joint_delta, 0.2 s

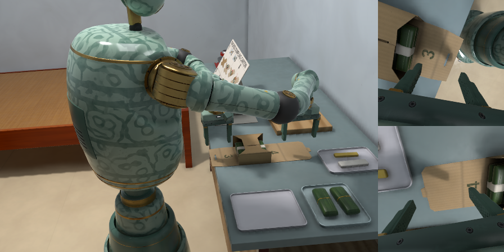R joints 75 22 -75 63 -141 102 -63, 584 -169 875, -1 4 -100, -94 35 2, 104. L joints 75 11 -96 109 99 -105 23, 327 -20 869, -1 -3 -100, -94 35 0, 72. Torso joints 339. Base. Camera -337 -1071 1575, 41 79 -46, 87 -49 -6

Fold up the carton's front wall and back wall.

R491448499408498485520500 L479479480483456500464500 B500500500
